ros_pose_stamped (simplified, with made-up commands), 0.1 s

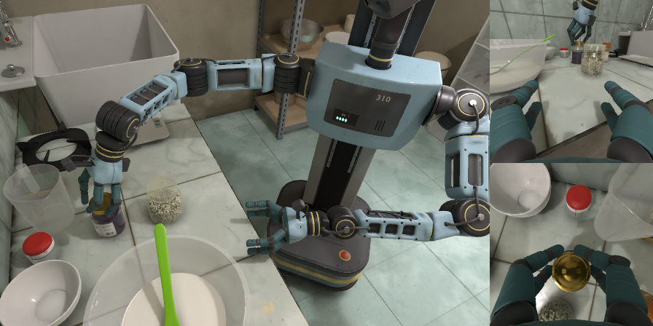R 593 -546 112, 41 -24 -88, -51 -86 0, 13, tips 18 -18 128, 19 11 126, -19 35 131, -19 -35 131. L 481 -190 54, 36 -93 -12, -93 -36 0, 94, tips 18 55 131, 19 -55 131, -19 -55 131, -19 55 131. Camera 931 -73 731, -68 -22 -70, -35 94 4
right_pose: {position: {x: 0.5932, y: -0.5462, z: 0.1125}, orientation: {x: 0.935, y: -0.258, z: 0.235, w: 0.065}}
right_gripper: {position: 0.0128}
right_thumb: {thumb_x: 0.0184, thumb_y: -0.0178, thumb_z: 0.1281}
right_index: {index_x: 0.0186, index_y: 0.0112, index_z: 0.1265}
right_middle: {middle_x: -0.0186, middle_y: 0.0349, middle_z: 0.1312}
right_ring: {ring_x: -0.0186, ring_y: -0.0353, ring_z: 0.1311}
left_pose: {position: {x: 0.4811, y: -0.1899, z: 0.0535}, orientation: {x: 0.617, y: -0.423, z: 0.547, w: 0.375}}
left_gripper: {position: 0.0940}
left_thumb: {thumb_x: 0.0185, thumb_y: 0.0552, thumb_z: 0.1309}
left_index: {index_x: 0.0186, index_y: -0.0550, index_z: 0.1314}
left_middle: {middle_x: -0.0186, middle_y: -0.0549, middle_z: 0.1314}
left_ring: {ring_x: -0.0186, ring_y: 0.0554, ring_z: 0.1310}

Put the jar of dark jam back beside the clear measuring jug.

right_pose: {position: {x: 0.5928, y: -0.5460, z: 0.1133}, orientation: {x: 0.935, y: -0.258, z: 0.234, w: 0.064}}
right_gripper: {position: 0.0049}
right_thumb: {thumb_x: 0.0184, thumb_y: -0.0136, thumb_z: 0.1265}
right_index: {index_x: 0.0186, index_y: 0.0056, index_z: 0.1239}
right_middle: {middle_x: -0.0186, middle_y: 0.0034, middle_z: 0.1222}
right_ring: {ring_x: -0.0186, ring_y: -0.0037, ring_z: 0.1221}
left_pose: {position: {x: 0.4809, y: -0.1899, z: 0.0537}, orientation: {x: 0.617, y: -0.424, z: 0.547, w: 0.374}}
left_gripper: {position: 0.0942}
left_thumb: {thumb_x: 0.0185, thumb_y: 0.0550, thumb_z: 0.1310}
left_index: {index_x: 0.0186, index_y: -0.0549, index_z: 0.1314}
left_middle: {middle_x: -0.0186, middle_y: -0.0552, middle_z: 0.1313}
left_ring: {ring_x: -0.0186, ring_y: 0.0559, ring_z: 0.1307}
